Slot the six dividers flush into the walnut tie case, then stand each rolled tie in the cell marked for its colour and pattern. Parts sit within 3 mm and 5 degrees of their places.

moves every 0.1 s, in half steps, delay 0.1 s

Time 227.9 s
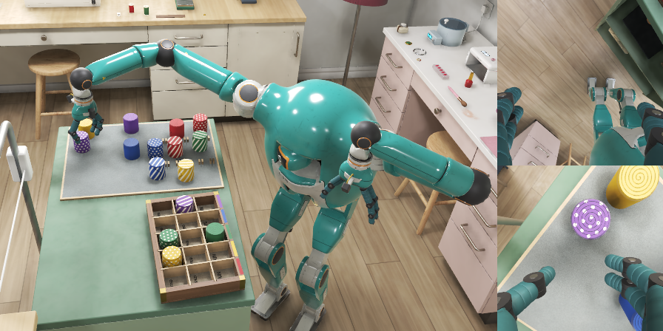C539 R371787633491599509561498579056t500463646i512536647m488536646e440725664 L580752516499600500416499555126t500575645i512426647m488426647e649720502

R466502542
R485500519
hold
hold
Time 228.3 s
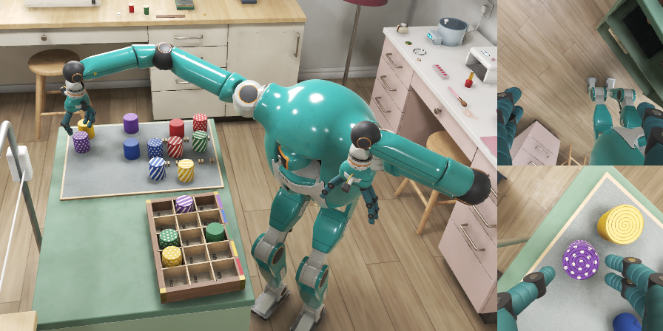C539 R365787641490599510561498579056t500463646i512536647m488536646e439727663 L580752516499600500416499555126t500575645i512426647m488426647e649720502

hold
R500522500t500495500i500505500m500505500
R499542501
R499550501
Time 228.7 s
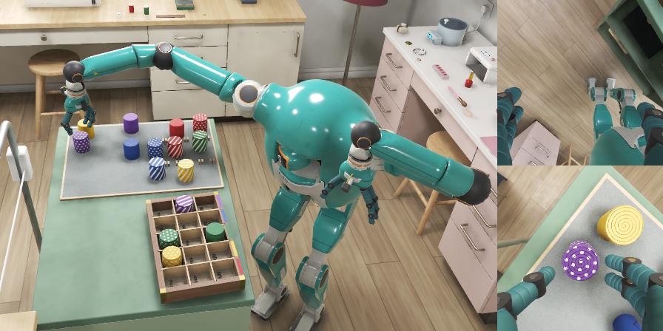C539 R365790641490599510561498579060t500461646i512538647m488538647e439727663 L580752516499600500416499555126t500575645i512426647m488426647e649720502

R499542499
R500526500
hold
hold
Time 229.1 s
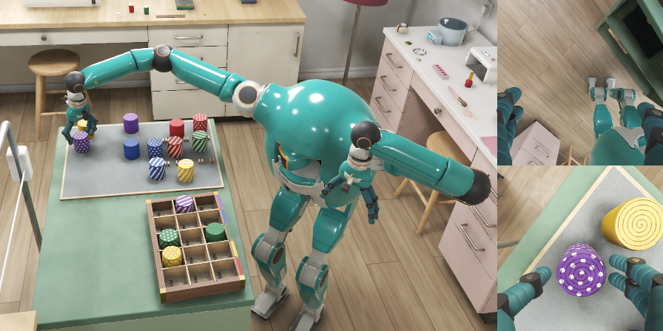C539 R364797641490599510561498579065t500458646i512541647m488540646e439729663 L580752516499600500416499555126t500575645i512426647m488426647e649720502

hold
Rt500505500i500495500m500495500
hold
Rt500505500i500495500m500495500
Rt500505500i500495500m500495500
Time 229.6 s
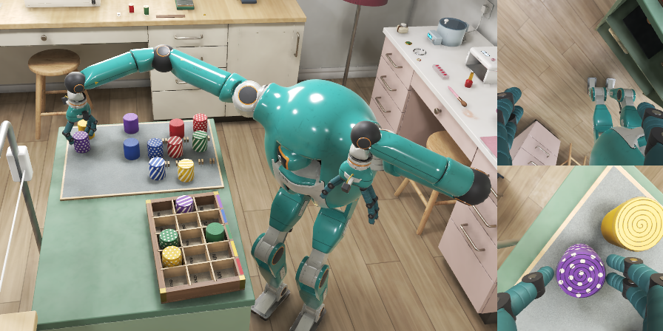C539 R365797641490599510561498579056t500463646i512536647m488536647e439729663 L580752516499600500416499555126t500575645i512426647m488426647e649720502

Rt500505500i500495500m500495500
Rt500505500i500495500m500495500
Rt500502500i500495500m500495500
Rt500503500i500498500m500498500
Rt500509498i500494499m500494499
Rt500516496i500490498m500490498
R500486500t500517495i500488497m500488497
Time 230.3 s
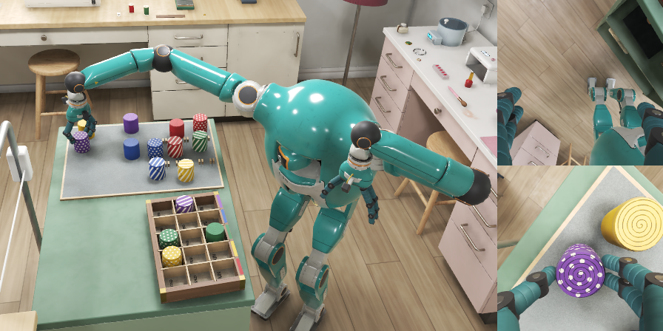C539 R365797641490599510561498579048t500467646i512532647m488532647e439729663 L580752516499600500416499555126t500575645i512426647m488426647e649720502

R500460500t500517496i500487497m500487497
R500434500t500516496
R501418499
R516424485500498500500
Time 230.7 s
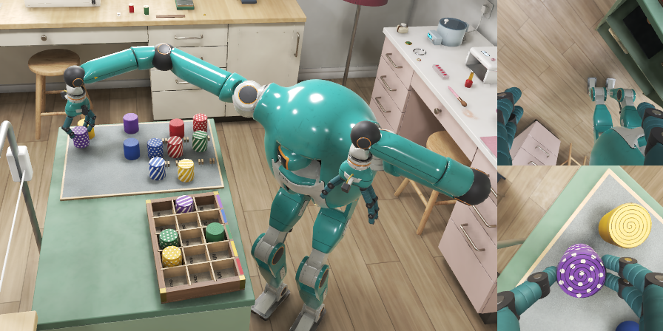C539 R365787641490599510561498579047t500468645i512532647m488532647e440726663 L580752516499600500416499555126t500575645i512426647m488426647e649720502

R540444461500496500500
R561468439500492500500
R571486429500490500500
R575496425500490500500
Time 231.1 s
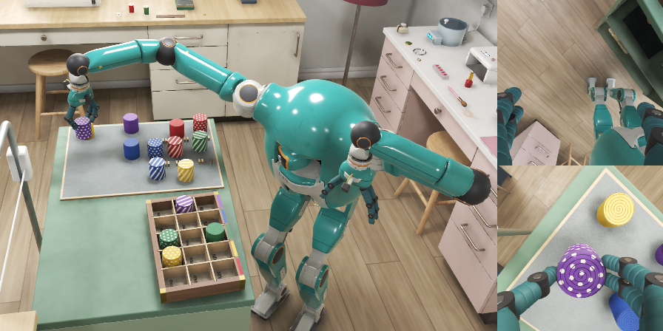C539 R374777631489599509558499582047t500468645i512532647m488532647e443722667 L580752516499600500416499555126t500575645i512426647m488426647e649720502

R575500425500490497500
R577500424500490497500
R575500422499490499500
R577500424499490499500
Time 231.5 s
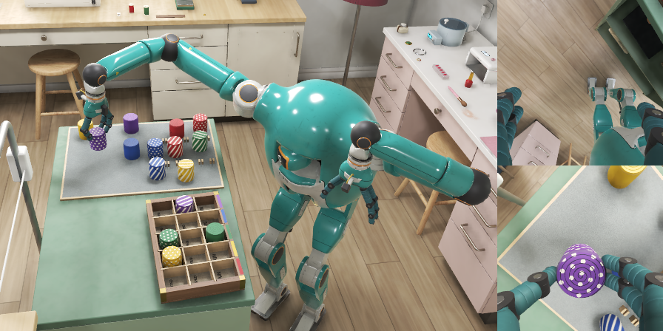C539 R390777615488599509551498586047t500468645i512532647m488532647e443721667 L580752516499600500416499555126t500575645i512426647m488426647e649720502

R575500425499490499500
R575500425500490500500
R574500424500490500500
R575500425500490497500
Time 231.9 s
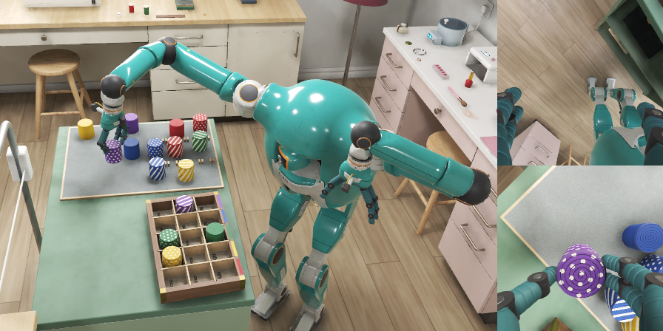C539 R406777598487599508545498589047t500468645i512532647m488532647e440724662 L580752516499600500416499555126t500575645i512426647m488426647e649720502

R575500425500490497500e478518450
R575500425500490500500
R577498424500490500500
R575502425499490499500
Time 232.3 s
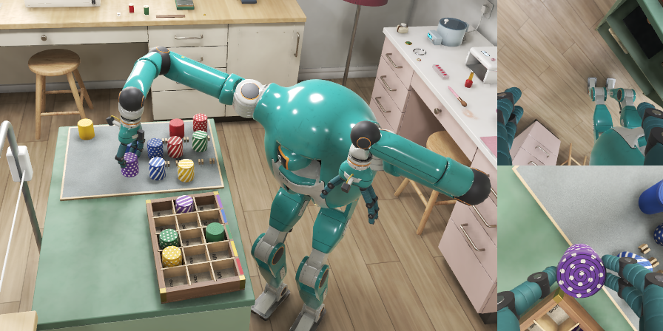C539 R422777582487599507538498592047t500468645i512532647m488532647e435729649 L580752516499600500416499555126t500575645i512426647m488426647e649720502

R577500424499490499500
R575500425500492500500
R572500428500490500500e496516414
R562508437499492499500e500510426
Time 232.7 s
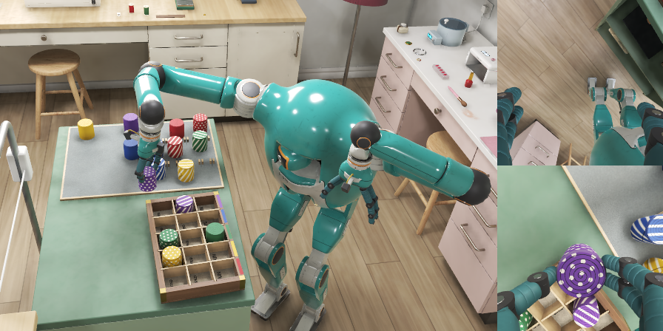C539 R439777566486599506531498595047t500468645i512532647m488532647e432733631 L580752516499600500416499555126t500575645i512426647m488426647e649720502

R547520454499494499500
R529520473500496500500
R512510489
hold
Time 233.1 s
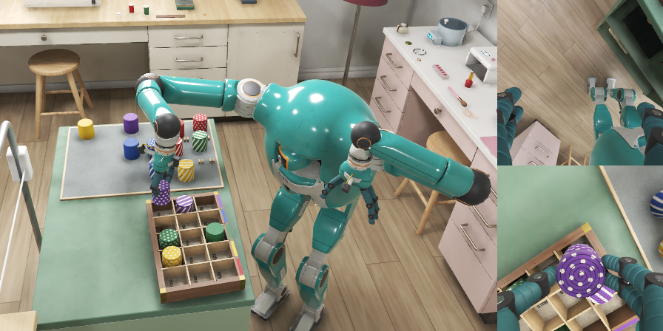C539 R447780557486599506527498596047t500468645i512532647m488532647e433735623 L580752516499600500416499555126t500575645i512426647m488426647e649720502

hold
R499524501
R500546503
R500554503
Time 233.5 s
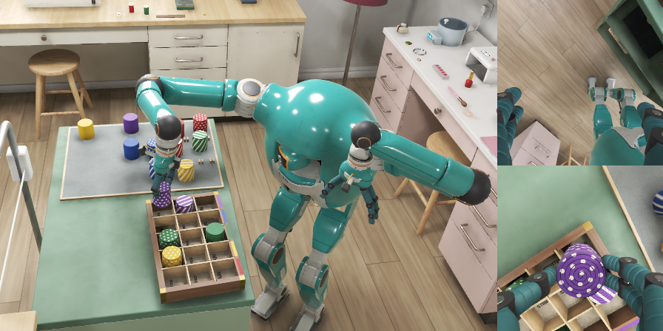C539 R447783557486599506527498596047t500468645i512532647m488532647e432737624 L580752516499600500416499555126t500575645i512426647m488426647e649720502

R500550500
R501546499
R500540500
R500534500
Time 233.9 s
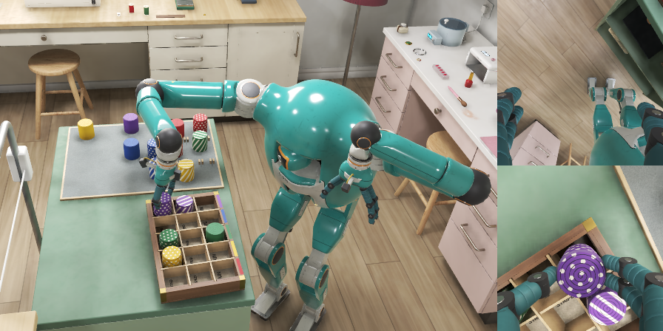C539 R447794557486599506527498596047t500468645i512532647m488532647e432741624 L580752516499600500416499555126t500575645i512426647m488426647e649720502

R500524500
R500514500
hold
hold
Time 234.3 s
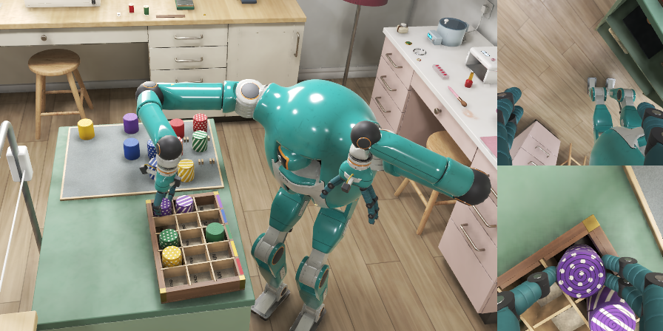C539 R447798557486599506527498596047t500468645i512531647m488532646e432743624 L580752516499600500416499555126t500575645i512426647m488426647e649720502

R500500500
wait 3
Rt500510498i500492498m500492498
Rt500502500i500499500m500499500
Rt500499500i500501500m500501500
Rt500498500i500502500m500502500
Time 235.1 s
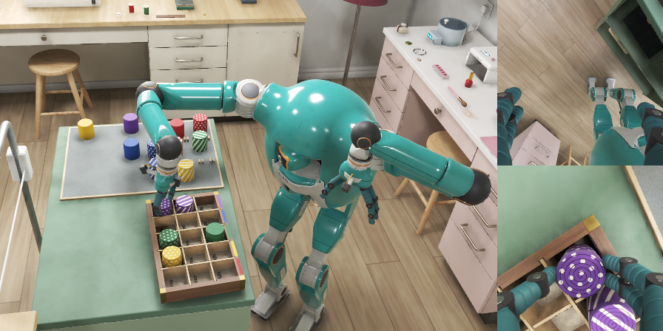C539 R447798557486599506527498596052t500465645i512534647m488534646e432743624 L580752516499600500416499555126t500575645i512426647m488426647e649720502

Rt500497500i500503500m500503500
Ri500503500m500503500
Rt500498500m500502500
Ri500502500
R500488500
R500458500
R494438514500498500500
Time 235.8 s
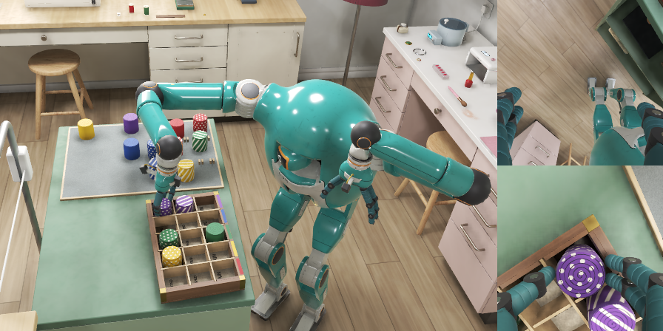C539 R447796557486599506527498596056t500463645i512536647m488536646e432741624 L580752516499600500416499555126t500575645i512426647m488426647e649720502

R481444547499492499500
R470462577499488496500
R464482596499484493500
R461496602500482492500
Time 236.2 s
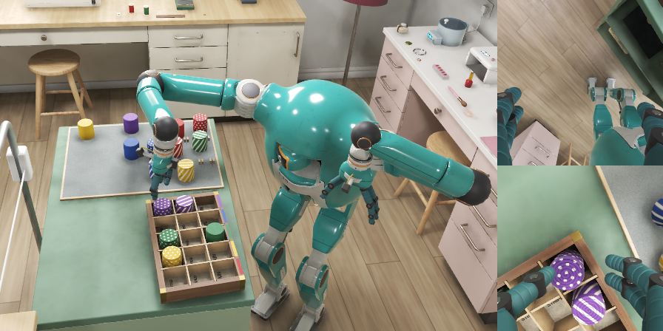C539 R443786568488599504521499598056t500463645i512536647m488536646e433734642 L580752516499600500416499555126t500575645i512426647m488426647e649720502

R459502603500482492500
R459502603500484492500
R459502603499484493500
R459500603499484493500
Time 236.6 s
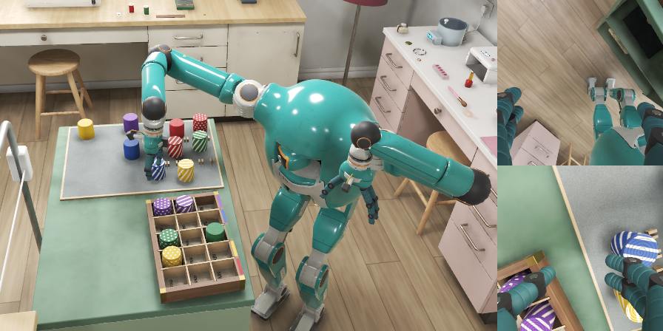C539 R434786591494600502508499600056t500463645i512536647m488536646e443721667 L580752516499600500416499555126t500575645i512426647m488426647e649720502

R458500602502482493500e563450575
R458502602502482493500e560462562
R459502600500482492500e556470552
R459500603502482493500e551474543
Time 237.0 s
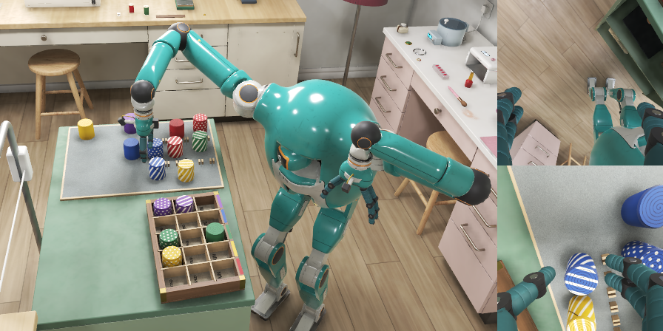C539 R426786613499600501496499600056t500463645i512536647m488536646e456712681 L580752516499600500416499555126t500575645i512426647m488426647e649720502

R459500603502482493500e544482536
R459502603502482493500e537488528
R459502603502482493500e529494522
R459502603503484494500e522498518
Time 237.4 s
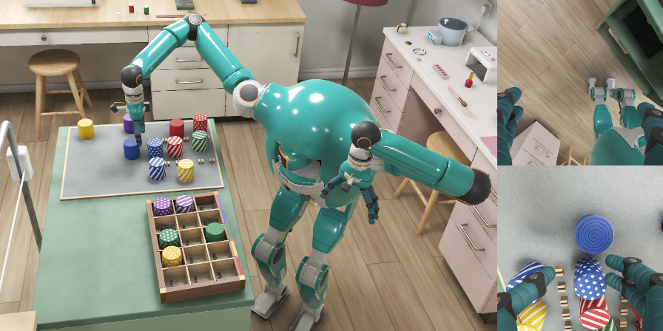C539 R417786635504600502483499598056t500463645i512536647m488536646e465709687 L580753516499600500416499555126t500575645i512426647m488426647e649720502

R458502602505484493500
R459502600503482492500
R459500600503482494500
R462500595503484494500
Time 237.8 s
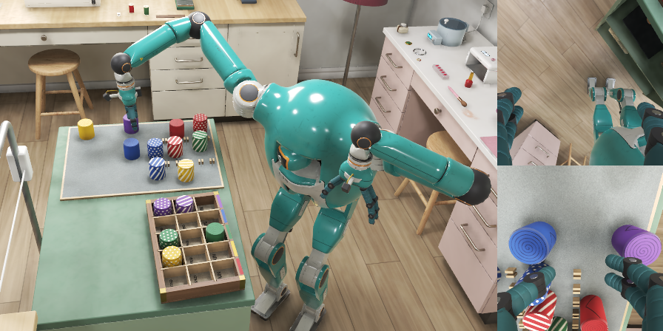C539 R409787658510599504470499596056t500463645i512536647m488536646e467709689 L580752516499600500416499555126t500575645i512426647m488426647e649720502

R468502581503486494500
R476502557503488497500
R488500528
hold
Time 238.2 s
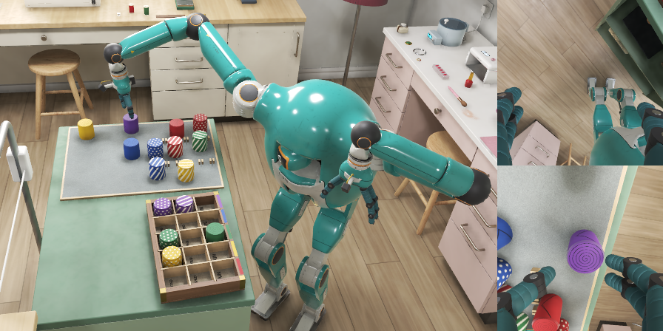C539 R403787673512599506462499592056t500463645i512536647m488536646e465710689 L580752516499600500416499555126t500575645i512426647m488426647e649720502

hold
hold
R503522500t500495500i500505500m500505500e496510504
R504544499
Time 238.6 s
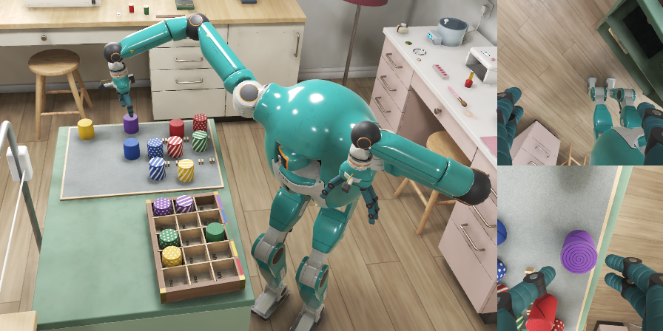C539 R403787673512599507462498592056t500463645i512537647m488536646e465711689 L580752516499600500416499555126t500575645i512426647m488426647e649720502

R504552499i500504500
R503544500
R500526500
hold
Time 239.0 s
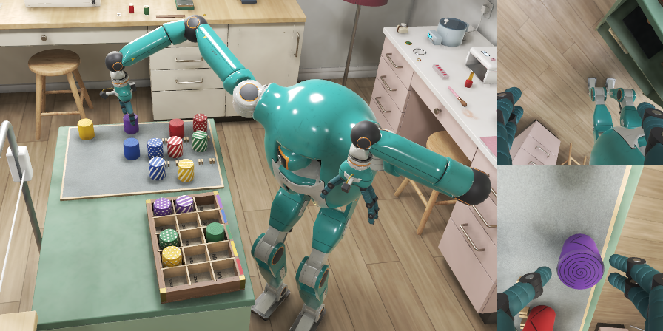C539 R404797673512599507461498592065t500458645i512541647m488540646e463713688 L580752516499600500416499555126t500575645i512426647m488426647e649720502

R500500500
hold
Rt500504500i500496500m500496500
Rt500505500i500495500m500495500
Rt500505500i500495500m500495500
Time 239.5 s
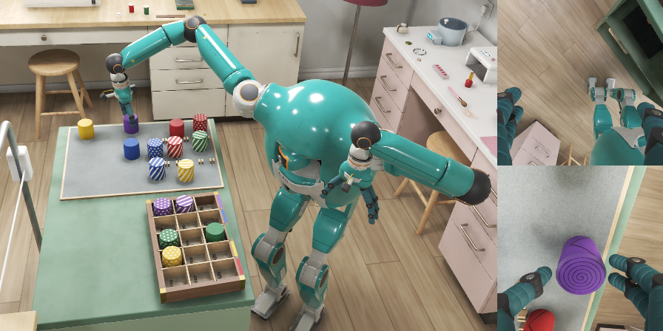C539 R404797673512599507462498592060t500461645i512538647m488538646e463713689 L580752516499600500416499555126t500575645i512426647m488426647e649720502

Rt500505500i500495500m500495500
Rt500505500i500495500m500495500
Rt500505500i500495500m500495500
Rt500505500i500495500m500495500
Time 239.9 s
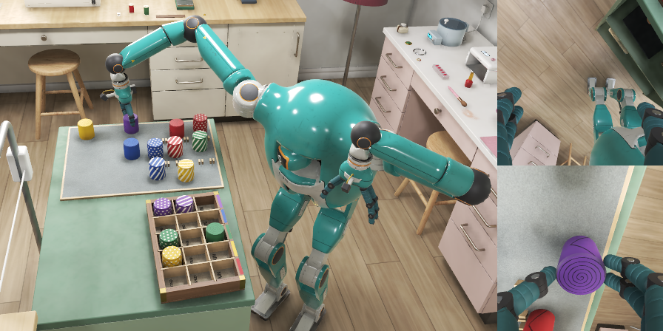C539 R404797673512599507462498592050t500466646i512533647m488533647e463713689 L580752516499600500416499555126t500575645i512426647m488426647e649720502

Rt500501500i500499500m500499500
Rt500506499i500496499m500496499
Rt500513497i500491498m500491498
R500496500t500517496i500488498m500488498
R500472500
R500444500t500516496i500487498m500487498
R500422500i500487497
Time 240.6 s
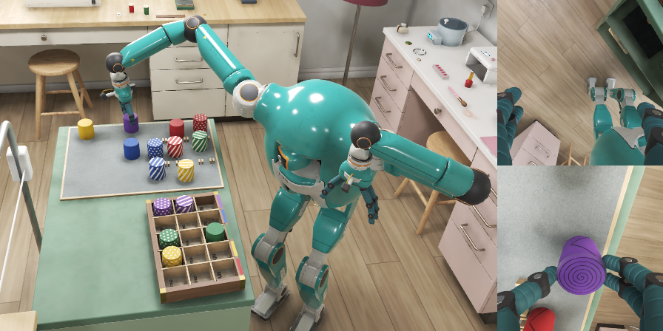C539 R403793673512599507462498592047t500468645i512532647m488532646e465711689 L580752516499600500416499555126t500575645i512426647m488426647e649720502

R505418493e517490506
R524436467
R545458440500498497500
R558480422
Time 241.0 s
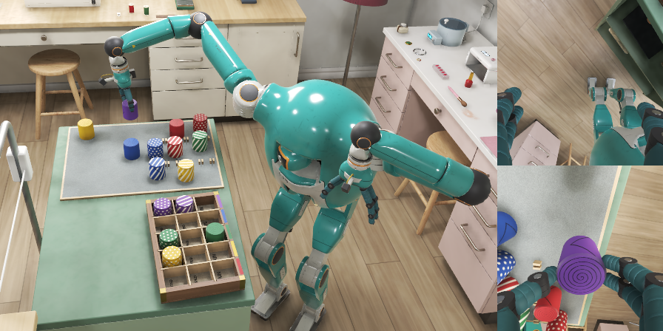C539 R407778668512599507461498592047t500468645i512532647m488532647e469708690 L580752516499600500416499555126t500575645i512426647m488426647e649720502

R563494415500498500500
R564500411500496500500e507494502
R564500411e497500500
R564500411499498499500e490502495
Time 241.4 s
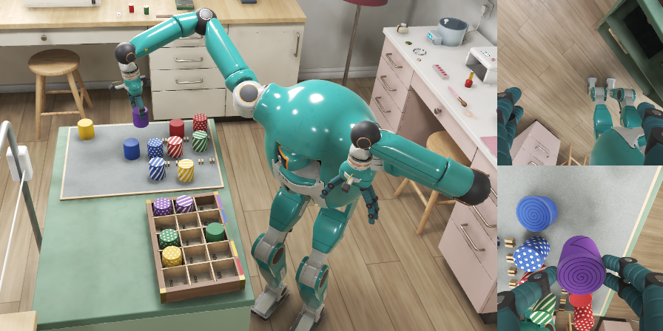C539 R420777650511599508459497591047t500468645i512532647m488532647e471706690 L580752516499600500416499555126t500575645i512426647m488426647e649720502

R563500412499498499500
R564500411499498499500
R564500411499498499500
R564500413499496499500
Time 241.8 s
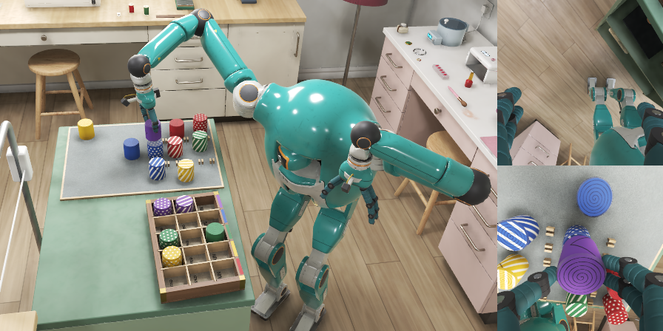C539 R434777631512599508458498591047t500468645i512532647m488532647e466707687 L580752516499600500416499555126t500575645i512426647m488426647e649720502

R564500413
R563500412499498499500
R564500411499498499500
R564500413499498499500
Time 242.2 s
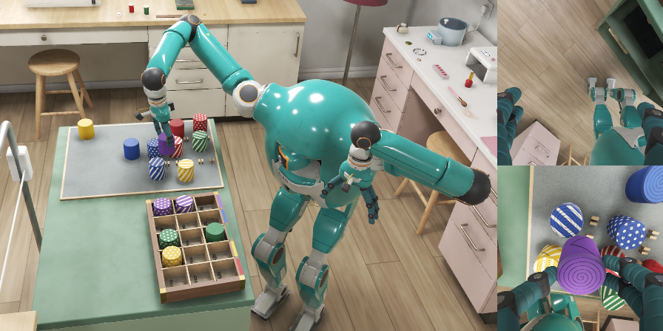C539 R448777611511599508456498590047t500468645i512532647m488532647e454712677 L580752516499600500416499555126t500575645i512426647m488426647e649720502

R564500413499498499500
R563500412500498500500
R563500412499498501500e430576385
R564500411499498499500e447564375
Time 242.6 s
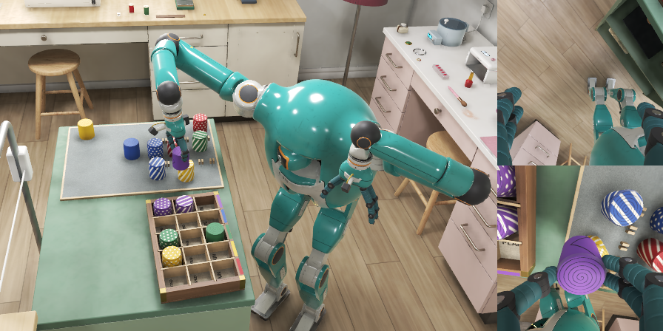C539 R461777592511599509454498589047t500468645i512532647m488532647e437727657 L580752516499600500416499555126t500575645i512426647m488426647e649720502

R564498411499496499500e463556365
R563500412
R560502418500498500500
R548514437500498500500
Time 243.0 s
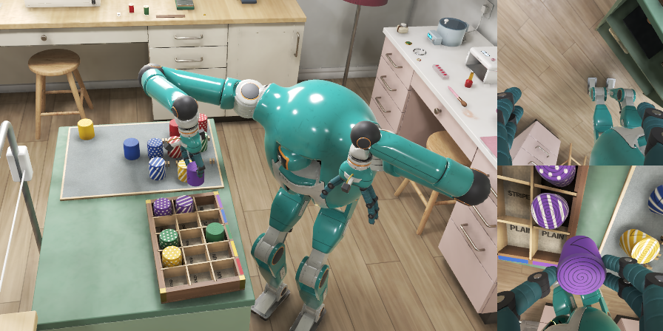C539 R475777573511599508452498588047t500468645i512532647m488532647e432737628 L580752516499600500416499555126t500575645i512426647m488426647e649720502

R531522457
R516518479
R506506495
hold
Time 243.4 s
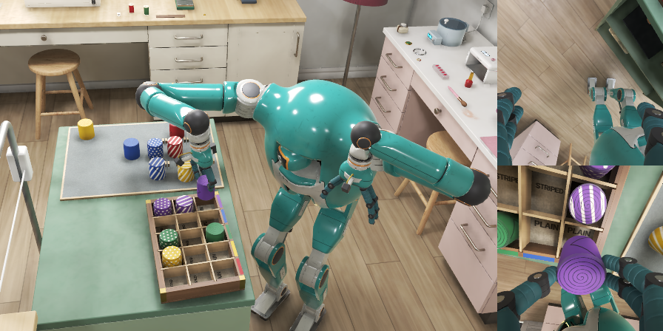C539 R481780565511599509451498587047t500468645i512532647m488532647e433740619 L580752516499600500416499555126t500575645i512426647m488426647e649720502

hold
R499522499
R500544497501500499500
R501554499
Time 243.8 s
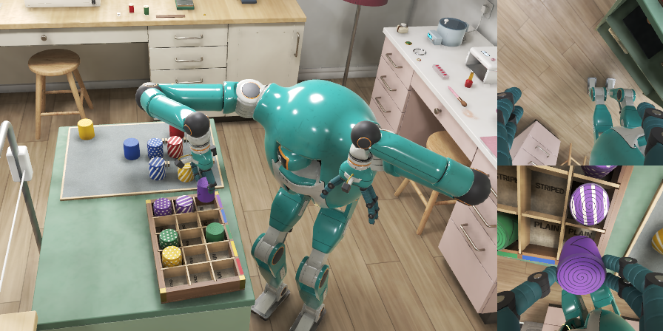C539 R481785565511599509451498587047t500468645i512532647m488532647e433743620 L580752516499600500416499555126t500575645i512426647m488426647e649720502

R500550500
R500546500
R500540500
R500532500
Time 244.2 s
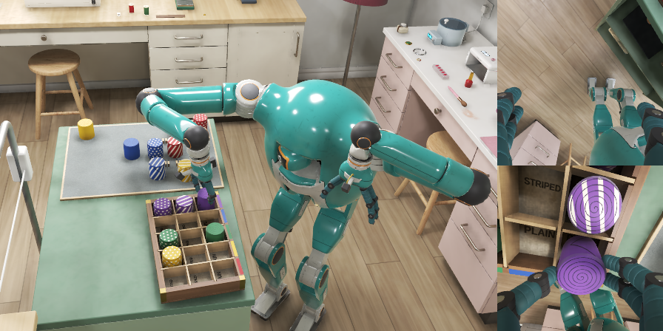C539 R481795565511599509451498587047t500468645i512532647m488532647e432747620 L580752516499600500416499555126t500575645i512426647m488426647e649720502

R500524500
R500512500
hold
hold
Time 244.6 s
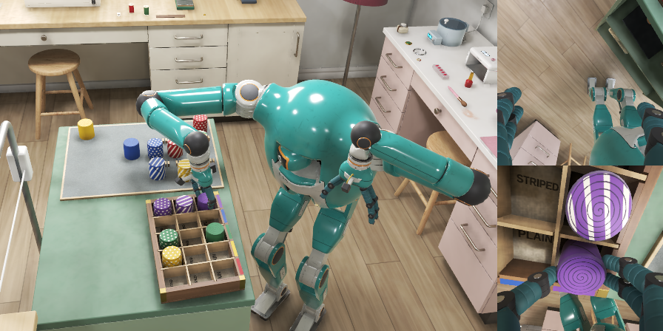C539 R481798565511599509451498587050t500466646i512533647m488533647e432749621 L580752516499600500416499555126t500575645i512426647m488426647e649720502

R500502500t500508498i500494499m500493499
Rt500501500i500499500m500499500
Rt500499500i500501500m500502500
Rt500498500i500503500m500503500
Rt500497500i500504500m500504500
Rt500497500
Rm500501500
hold
R500480500
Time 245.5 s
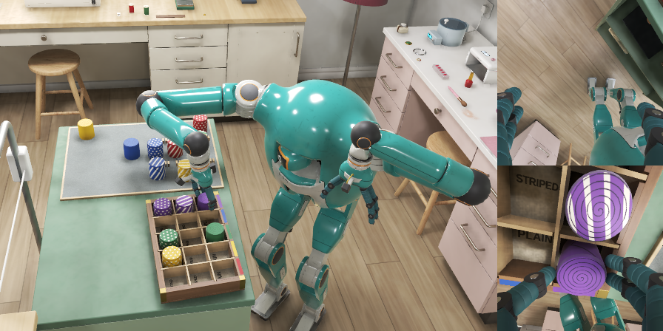C539 R481798565511599509451498587056t500463646i512536647m488536647e432749621 L580752516499600500416499555126t500575645i512426647m488426647e649720502

R499448501
R481436515500506503500e498454521
R453448538500514503500
R431468558498522504500
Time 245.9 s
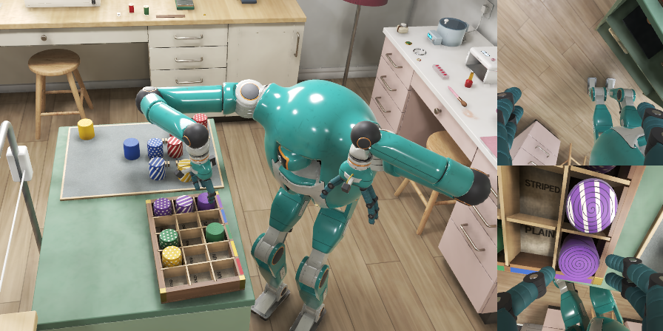C539 R478788567510599508454497589056t500463645i512536647m488536647e432741627 L580752516499600500416499555126t500575645i512426647m488426647e649720502

R419490569498526504500
R415498570498528504500
R412500570498528507500
R412502570498528507500
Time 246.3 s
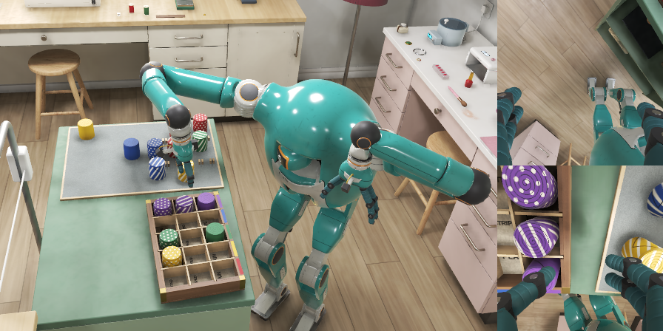C539 R460786582509599505472498596056t500463645i512536647m488536647e435730653 L580752516499600500416499555126t500575645i512426647m488426647e649720502

R414502572500528506500
R414502572500530506500
R414502572500528506500e553446563
R412500570501528507500
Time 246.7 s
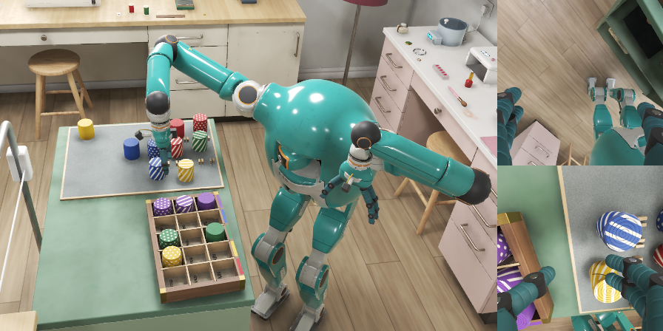C539 R442786597505600503494498600056t500463645i512536647m488536647e447717671 L580752516499600500416499555126t500575645i512426647m488426647e649720502

R414500569500528508500
R415502570501528507500
R415502570501530507500
R412502570501530507500
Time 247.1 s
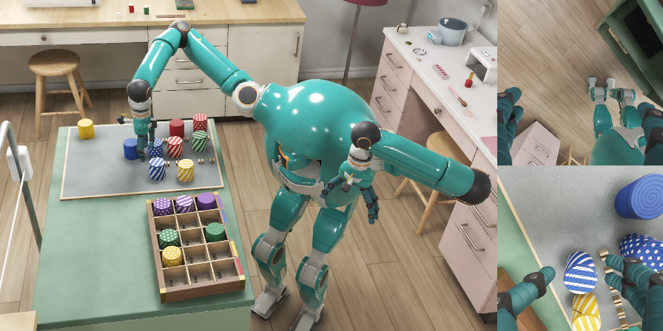C539 R423786613501600502515498599056t500463646i512536647m488536647e454710677 L580752516499600500416499555126t500575645i512426647m488426647e649720502

R412502570501528507500
R415502570503528506500e503502506
R415502570503528506500
R414502569504528507500
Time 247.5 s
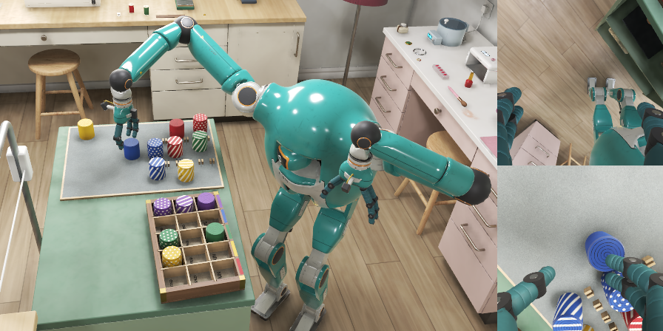C539 R404786628498600503536498593056t500463645i512536647m488536647e455710678 L580752516499600500416499555126t500575645i512426647m488426647e649720502

R412502570504528507500
R412502570503528506500
R415502570503528506500
R415502570505530506500
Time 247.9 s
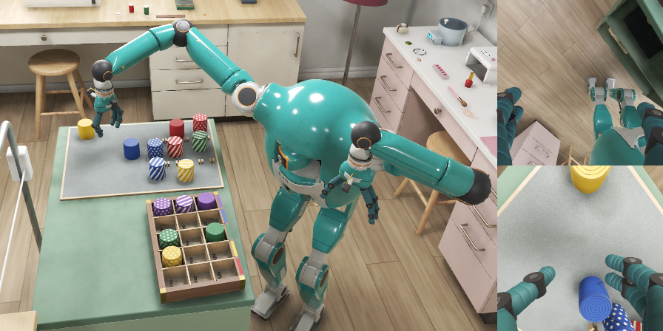C539 R386787644495600506555498583056t500463646i512536647m488536647e451713675 L580752516499600500416499555126t500575645i512426647m488426647e649720502

R415502567505530506500
R423502561505526506500
R433502551504520504500
R453502535503514503500
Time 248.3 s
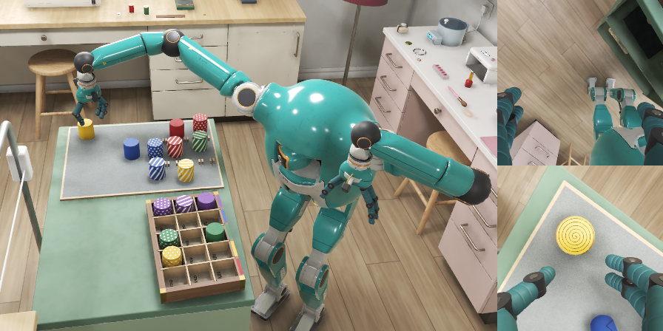C539 R368787658493599510571498571056t500463645i512536647m488536647e443722669 L580752516499600500416499555126t500575645i512426647m488426647e649720502

R480502516
hold
hold
hold
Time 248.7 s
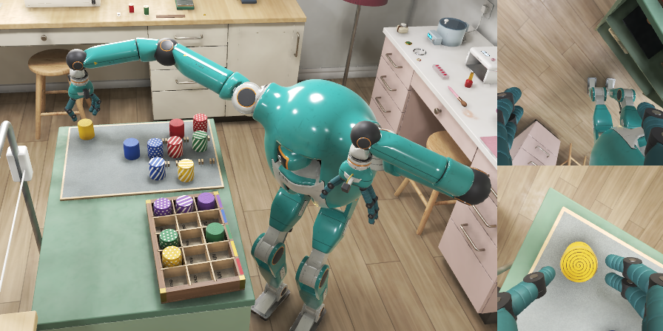C539 R364787661493599511574498567056t500463646i512536647m488536647e442724667 L580752516499600500416499555126t500575645i512426647m488426647e649720502

R500520497t500495500i500505500m500505500
R499540496
R499546496i500504500m500504500
R500540500500502503500
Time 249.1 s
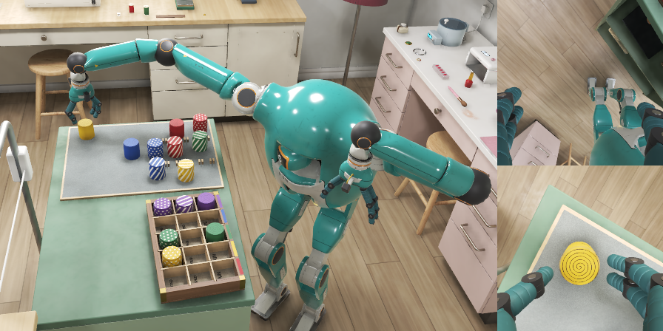C539 R364792661493599511574498568064t500459646i512540647m488540647e441726667 L580752516499600500416499555126t500575645i512426647m488426647e649720502

R501524499
R501508501500500500500
hold
hold
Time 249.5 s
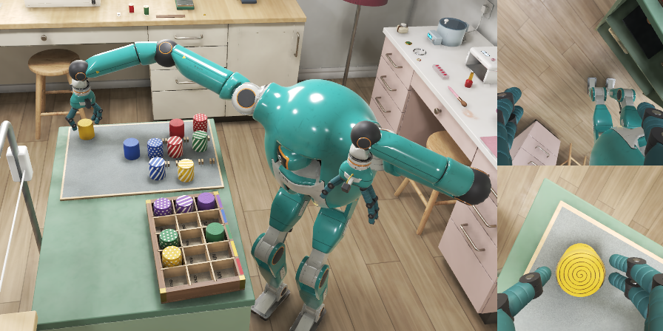C539 R364797661492599511574498567065t500458645i512541647m488541647e441726667 L580752516499600500416499555126t500575645i512426647m488426647e649720502

Rt500504500i500496500m500496500
Rt500505500i500495500m500495500
Rt500505500i500495500m500495500
Rt500505500i500495500m500495500
Rt500505500i500495500m500495500
